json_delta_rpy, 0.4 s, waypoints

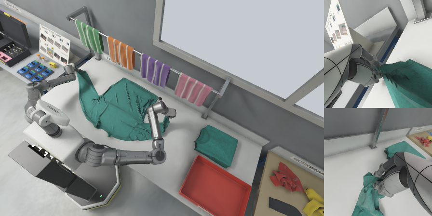R 697 -410 203, 16 18 -97, 52 -85 -7, 0, tips 19 50 132, 27 62 136, 5 59 135, -11 55 132. L 680 683 37, 12 16 -98, -63 -75 -20, 0, tips 20 -56 130, 29 -67 138, 6 -47 130, -11 -52 131. Base. Camera -33 -627 1461, 50 20 -84, 52 -85 11

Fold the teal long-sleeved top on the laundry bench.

{"right": {"position": {"x": -1.2, "y": 84.7, "z": 24.2}, "rotation": {"roll": 7.8, "pitch": -0.1, "yaw": -5.5}, "thumb": {"thumb_x": 3.8, "thumb_y": 31.8, "thumb_z": -19.1}, "index": {"index_x": -6.4, "index_y": -24.7, "index_z": -12.0}, "middle": {"middle_x": 0.0, "middle_y": -12.0, "middle_z": -6.2}, "ring": {"ring_x": 0.0, "ring_y": 0.4, "ring_z": 0.0}}, "left": {"position": {"x": 0.1, "y": 0.3, "z": -0.1}, "thumb": {"thumb_x": 2.9, "thumb_y": -28.5, "thumb_z": -18.3}, "index": {"index_x": -9.5, "index_y": 32.3, "index_z": -14.2}, "middle": {"middle_x": 0.0, "middle_y": 1.1, "middle_z": -0.7}, "ring": {"ring_x": 0.0, "ring_y": 0.1, "ring_z": 0.0}}, "base": {"forward": 0.1, "left": 0.0, "turn_left": 0.0}}
